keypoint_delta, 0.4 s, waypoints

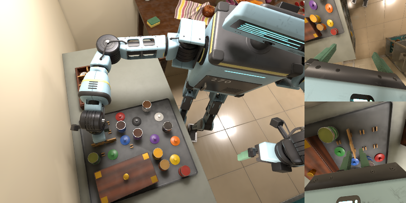R -172 841 237, 0 100 1, -31 -1 95, 24. L 399 589 94, -1 100 0, 99 0 -15, 110. Base. Camera 946, 7 89 45, 100 -8 0

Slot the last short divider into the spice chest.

R505507486500500499500500499 L500500500 B500500500
